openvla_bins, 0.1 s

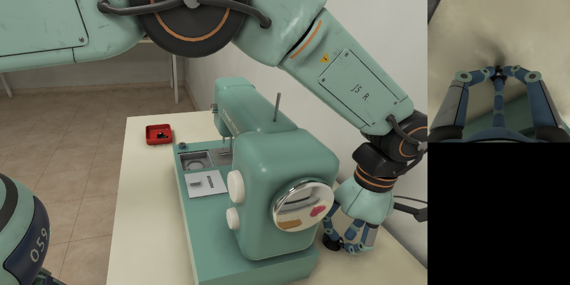R 269 195 496, -3 85 52, -84 26 -48, 18, tips 0 -17 147, 15 9 147, -15 9 146. Base. Camera 447, 2 -85 -52

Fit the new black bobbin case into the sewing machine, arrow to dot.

128 130 129 128 128 128 34 128 128 128 128 128 128 128 128 128 128 128 128
